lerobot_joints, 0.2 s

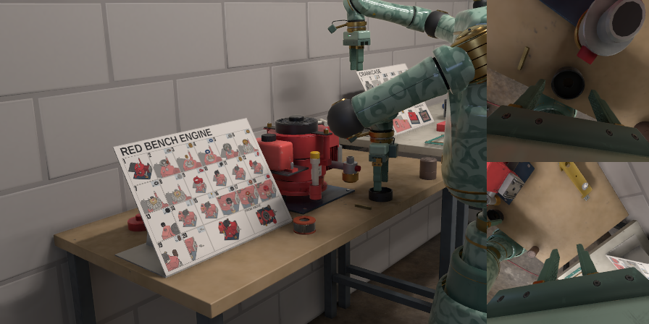R joints 122 66 -96 95 150 -132 39, 469 -397 1112, 0 0 -100, 64 -77 0, 34. L joints 73 8 -97 107 96 -106 -47, 321 -32 810, 0 0 -100, -3 -100 0, 84. Torso joints 303. Base. Camera 66 1513 1263, 39 -89 -24, -92 -39 -5
{"right_j1.pos": 122.2, "right_j2.pos": 65.7, "right_j3.pos": -95.9, "right_j4.pos": 95.5, "right_j5.pos": 150.0, "right_j6.pos": -132.2, "right_j7.pos": 39.3, "right_grip.pos": 31, "left_j1.pos": 72.8, "left_j2.pos": 7.8, "left_j3.pos": -97.3, "left_j4.pos": 107.2, "left_j5.pos": 96.2, "left_j6.pos": -106.3, "left_j7.pos": -46.5, "left_grip.pos": 77, "t1.pos": 303.5, "forward.pos": 0.0, "left.pos": 0.0, "turn_left.pos": 0.0}

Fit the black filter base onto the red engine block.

{"right_j1.pos": 122.2, "right_j2.pos": 65.7, "right_j3.pos": -95.9, "right_j4.pos": 95.5, "right_j5.pos": 150.0, "right_j6.pos": -132.2, "right_j7.pos": 39.3, "right_grip.pos": 31, "left_j1.pos": 70.5, "left_j2.pos": 7.9, "left_j3.pos": -98.1, "left_j4.pos": 105.4, "left_j5.pos": 93.0, "left_j6.pos": -104.7, "left_j7.pos": -48.5, "left_grip.pos": 77, "t1.pos": 303.4, "forward.pos": -0.1, "left.pos": 0.1, "turn_left.pos": 0.0}
